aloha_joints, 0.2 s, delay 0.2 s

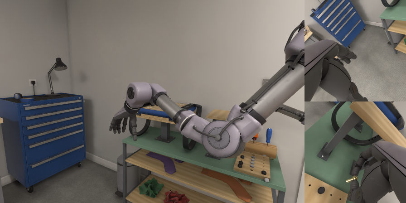R joints -13 20 123 15 -73 -2, 403 -340 919, -1 -11 -99, 98 19 -3, 1, tips 16 33 108, 21 54 110, 5 44 69, -11 41 61, -27 39 55. L joints 24 24 90 24 -77 0, 592 425 997, 0 0 -100, -100 0 0, 96, tips 15 12 123, 26 -105 124, 5 -106 125, -16 -106 122, -40 -102 103. Torso joints 543. Base. Camera -12 780 1263, 77 -62 -17, -63 -78 2
[0.415, 0.426, 1.575, 0.425, -1.343, 0.003, 1.00, 0.015, 0.012, 0.123, 0.026, -0.105, 0.124, 0.005, -0.106, 0.125, -0.016, -0.106, 0.122, -0.040, -0.102, 0.103, -0.226, 0.344, 2.147, 0.260, -1.270, -0.038, 0.01, 0.016, 0.033, 0.108, 0.021, 0.054, 0.110, 0.005, 0.044, 0.069, -0.011, 0.041, 0.061, -0.027, 0.039, 0.055, 0.543, 0.000, 0.000, 0.000]

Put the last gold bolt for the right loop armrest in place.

[0.416, 0.426, 1.573, 0.425, -1.343, 0.002, 1.00, 0.015, 0.012, 0.123, 0.026, -0.105, 0.124, 0.005, -0.106, 0.125, -0.016, -0.106, 0.122, -0.040, -0.102, 0.103, -0.009, 0.426, 2.132, 0.333, -1.411, -0.022, 0.00, 0.016, 0.036, 0.107, 0.021, 0.051, 0.108, 0.005, 0.044, 0.069, -0.011, 0.041, 0.061, -0.027, 0.039, 0.055, 0.543, 0.000, 0.000, 0.000]
